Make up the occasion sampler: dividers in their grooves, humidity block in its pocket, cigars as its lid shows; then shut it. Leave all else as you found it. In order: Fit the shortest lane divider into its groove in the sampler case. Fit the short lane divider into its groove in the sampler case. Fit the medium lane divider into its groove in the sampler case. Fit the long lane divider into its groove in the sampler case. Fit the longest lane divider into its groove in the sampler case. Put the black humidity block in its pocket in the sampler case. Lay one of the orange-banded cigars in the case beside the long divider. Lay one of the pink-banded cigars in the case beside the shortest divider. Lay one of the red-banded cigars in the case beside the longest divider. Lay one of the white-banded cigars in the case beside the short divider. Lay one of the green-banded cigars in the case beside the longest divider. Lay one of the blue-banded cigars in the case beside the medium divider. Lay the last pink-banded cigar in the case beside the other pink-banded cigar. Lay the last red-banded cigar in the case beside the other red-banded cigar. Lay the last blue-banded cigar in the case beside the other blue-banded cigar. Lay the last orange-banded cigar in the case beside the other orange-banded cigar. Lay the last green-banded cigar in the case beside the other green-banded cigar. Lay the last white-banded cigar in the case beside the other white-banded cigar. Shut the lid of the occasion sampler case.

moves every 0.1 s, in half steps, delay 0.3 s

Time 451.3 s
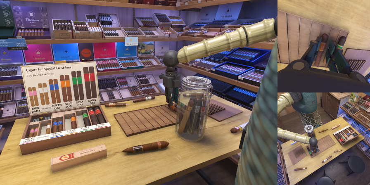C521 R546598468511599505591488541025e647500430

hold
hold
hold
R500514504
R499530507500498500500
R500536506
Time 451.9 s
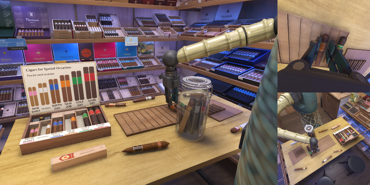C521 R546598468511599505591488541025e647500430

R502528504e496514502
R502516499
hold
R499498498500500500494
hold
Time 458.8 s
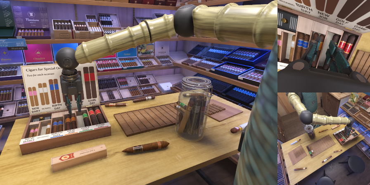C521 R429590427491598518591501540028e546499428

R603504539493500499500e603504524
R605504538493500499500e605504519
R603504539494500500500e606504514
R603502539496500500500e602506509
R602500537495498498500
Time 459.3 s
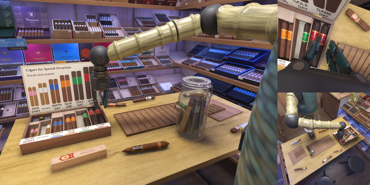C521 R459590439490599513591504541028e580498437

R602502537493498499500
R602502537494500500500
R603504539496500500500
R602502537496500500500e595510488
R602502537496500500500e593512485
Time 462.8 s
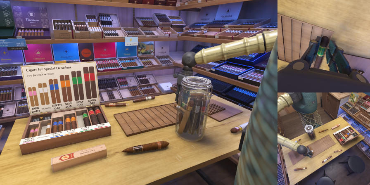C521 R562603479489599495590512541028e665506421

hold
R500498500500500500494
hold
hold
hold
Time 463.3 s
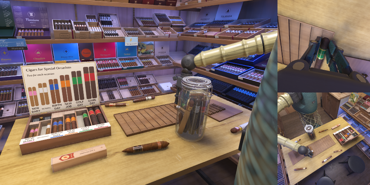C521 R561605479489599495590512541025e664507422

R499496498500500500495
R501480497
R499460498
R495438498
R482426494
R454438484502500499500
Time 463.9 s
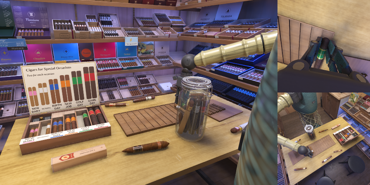C521 R561604479489599495590513541025e664507421

R425460475504500498500
R405480470504500498500
R397490467504500498500
R397496465504502500500e431496533
R398496465504502500500
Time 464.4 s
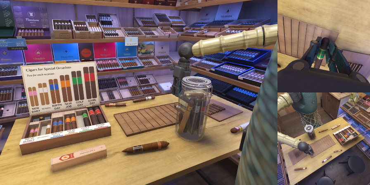C521 R550589475489599497591511541025e658502425

R399496466504500500500
R397496467506500500500
R398496465506500500500
R398496465504500500500
R399494466504500500500e409494521
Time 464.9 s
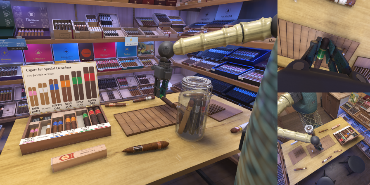C521 R523588466490599501591509541024e638499433

R397496467504500500500e412498517
R397496465504502500500e404494514
R398496465504502500500e402494511
R399494466506500500500e401498507
R399494466506500500500
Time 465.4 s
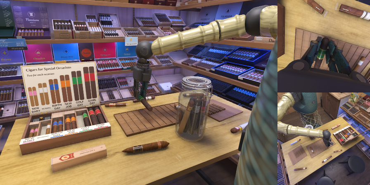C521 R498587457491599505591507541024e618498437

R399496466
R398496465504500500500
R399496466506500500500
R399496466506500500500
R398496465504500500500e403502482
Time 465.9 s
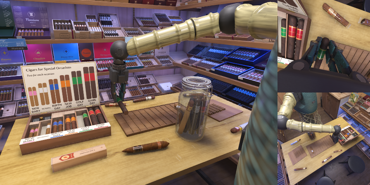C521 R471586448492599509592504540024e591496438

R399496466504500500500e402508478
R402496467506500500500e407506474
R409498469
R432508477504502500500
R460516487
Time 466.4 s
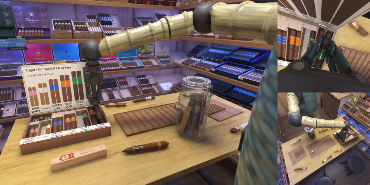C521 R441585438493599513592501540024e558496432

R482514494
hold
hold
hold
hold
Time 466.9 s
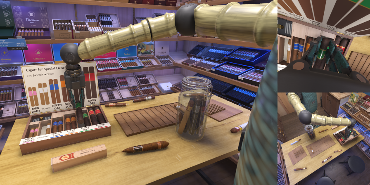C521 R428588433493598516592500539024e548498428

hold
R502500499
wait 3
R502512499502498499500
R503526497
R502534495
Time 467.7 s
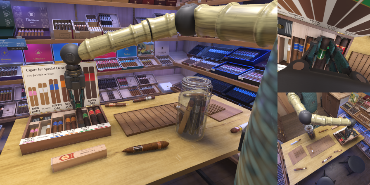C521 R428588433493598516592500539024e548498428

R500530496501500502500
R500524496
R502520495500500500510
R501512497500500500505
hold
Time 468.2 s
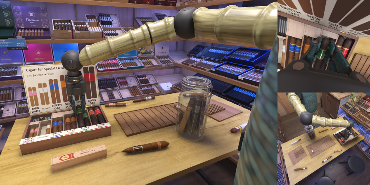C521 R428595432492598517592500540024e547501428

hold
hold
hold
R504480498
R512462502
R542460513497500499500
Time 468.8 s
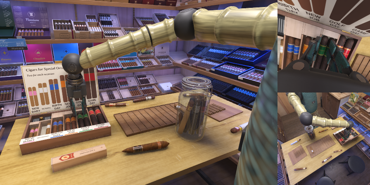C521 R428597432492598517592500540030e547502428

R576474527
R597490535497500497500e595492530
R603500535495500498497
R603504535495500498500
R603502535495500498500
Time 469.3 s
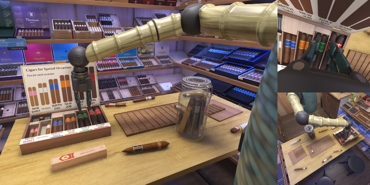C521 R437590435493598516592500540030e556497432

R605502534495498498500
R606502536496498495500e600500510
R603502535496500495500e598506507
R603502533495500498500
R605504534495500498500
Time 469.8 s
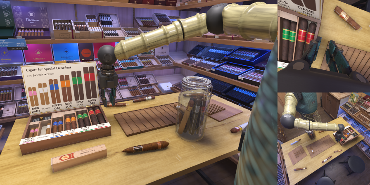C521 R465590445494599512591501541027e583496438

R606504536497500497500
R603502535496500495500
R603500533494500496497
R603502533e589508484
R605504534497500497500e592514481
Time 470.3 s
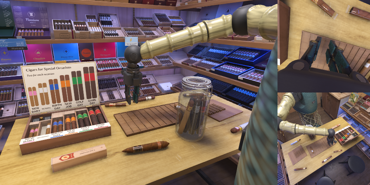C521 R496591456496600508591500541027e615497438

R603502535497498497500
R603502533495498498500
R603502533495500498500
R603502535497500497500
R600506532497500497500
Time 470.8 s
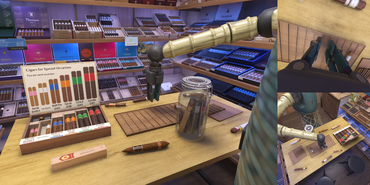C521 R524592466498600504591500542024e639499433

R590512529497500497500
R562524519
R532532510499500498500
R510522504
hold
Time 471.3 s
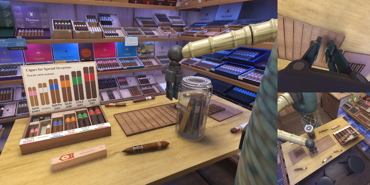C521 R550594475499600500591501542024e656501426

R499498498
hold
hold
hold
R497498497e502506499
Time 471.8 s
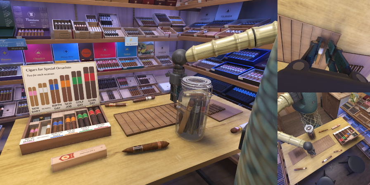C521 R553598475500600500591500542024e656502426

hold
R497498499
hold
hold
hold
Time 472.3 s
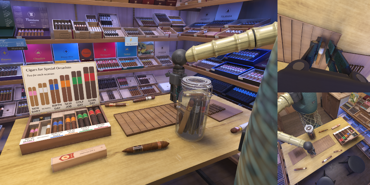C521 R553598475500600500591500542024e656503426

R499510498
R499522498499498498500
R499528498
R499526498
R499522498
R499518498
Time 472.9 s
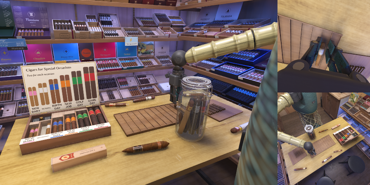C521 R553601475500600500590500543024e655503426

R500510500
hold
hold
R499498498500500500492
hold
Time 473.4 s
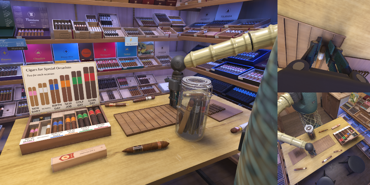C521 R552606475501600500590500543024e653504427

hold
hold
R499496498
R499478498500500500496
R497458499
R492436497
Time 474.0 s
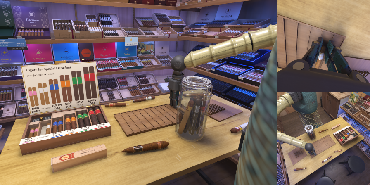C521 R552606475501600500590500543018e653504427

R479428491500500500500
R448440480503500501500
R421460468504500500500e460492519
R404480462504500500500e439492526
R399494460503500503500e429488528
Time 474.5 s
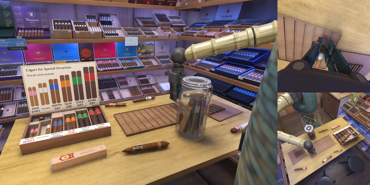C521 R551594475500600500590500543018e655501426

R397494461505502502500e427492526
R397492461506502504500
R398498458
R397496461503500503500
R397496461505500502500
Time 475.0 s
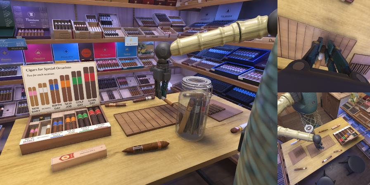C521 R524588464499600505591499542018e635498434

R399496460505500502500
R398496458506500504500e416498511
R398494458506500504500e412502508
R397496461
R397496461503500503500
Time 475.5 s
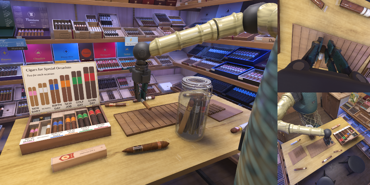C521 R496588453497600509591499542018e610495438

R396496459506500504500
R399494460506502504500
R399494460505502502500e405506490
R399496460505500502500e405504486
R399498460505500502500e405500481
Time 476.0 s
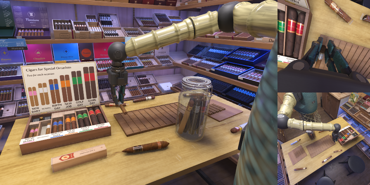C521 R471587443495599512591499541018e589494438

R399494460506500504500e404502477
R398494458506500504500e404502473
R398496458506500504500e407506470
R397496461
R397496461505500502500
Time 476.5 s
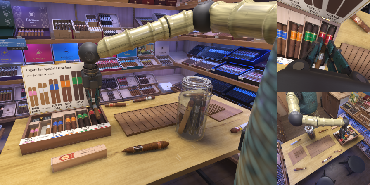C521 R444586432493598517591499541018e563495433

R399496460506500504500
R399496460506500504500
R402496463506502504500
R409500464
R432510472503500503500
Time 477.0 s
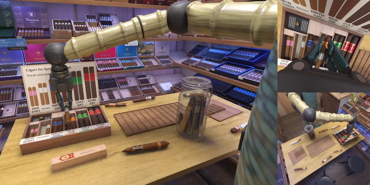C521 R414585419491597521592500540018e531497420

R459516485
R483512496503500501500
hold
hold
hold
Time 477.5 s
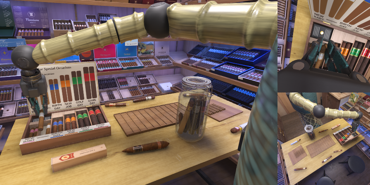C521 R395587412490597524592500539018e517500410

R500500500
hold
R502500499
hold
hold
hold
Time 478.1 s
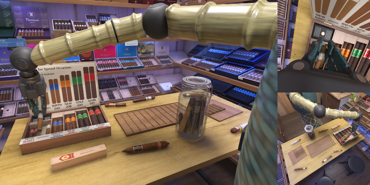C521 R395587412490596524592500539018e517500410

R502514499
R504526498
R504534498499500503500
R501532497
R502528495
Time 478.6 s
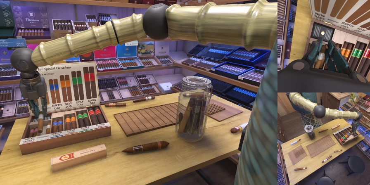C521 R396589412490596524592499539018e517501410

R502520495500500500510
R500510496500500500505
hold
R500500500
hold
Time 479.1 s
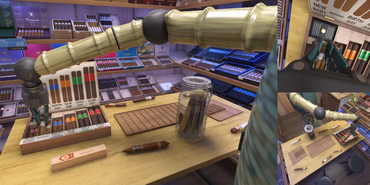C521 R396597411489596524592501539024e517505410

hold
R500480500e506496504
R503456501500504500500
R507434506498516501500
R512426512496526502500
R511426515494532502500
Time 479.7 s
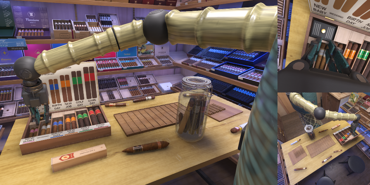C521 R396594411489596524592501539023e517505410

R511432517492536501500
R513436516492536501500
R513436516494536502500
R514434518494536502500
R514436518493536503500
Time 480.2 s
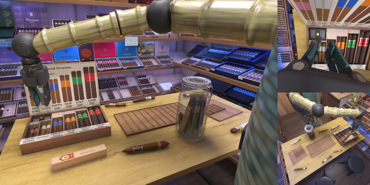C521 R399575415494597521599503513023e520496412

R513438516493536503500
R513436516494536502503
R513436516494536500500
R513436516494536502500
R514438518494536502500
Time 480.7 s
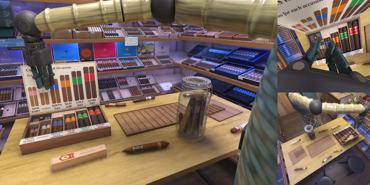C521 R403556420498599516597506476026e524486414

R513440521494536502500
R510444524493536503500
R508452529492536501500
R505460539494536502500
R503468544494536502500
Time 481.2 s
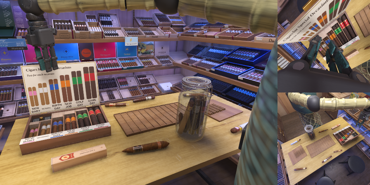C521 R406541425500599511585506447026e526480414

R502476551494536502500
R500484556494536502500
R497494564494534502500
R496500567494532502500
R494504559496528502500
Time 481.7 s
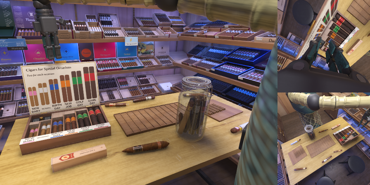C521 R407532437501600505562503422026e525478413

R496506547498522501500
R496502526501512502500
hold
hold
hold
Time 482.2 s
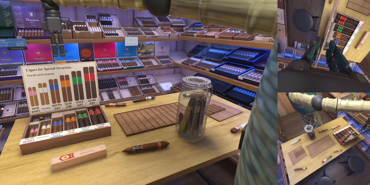C521 R406533452500600499540499408026e517483408

hold
hold
R500516500
R501532497500500500488
R501538497
R502532499
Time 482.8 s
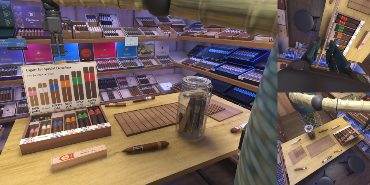C521 R406533452500600500540500408026e518482408

R504516494
R506502482503500501500
R516494456508500503500
R529494429510500504500
R538498415511500506500e579470543
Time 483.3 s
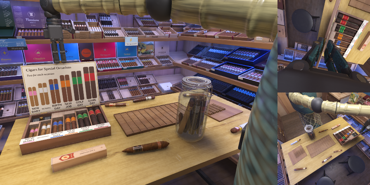C521 R406540451500600500540500408014e519486410

R537506408516500506500e573474534
R537518407518500507500e563472526
R537524407519498509504
R538534410519498509500
R536542415518500507505
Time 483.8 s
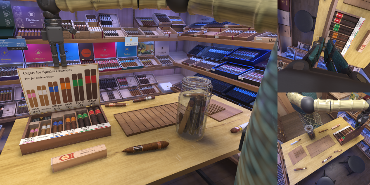C521 R415541431495599514539515409014e537478420

R531552420518500507500
R528558423520500507500
R529564429521500509500e490506498
R527570435519500509507e483512496
R524578444518500507500e473516492
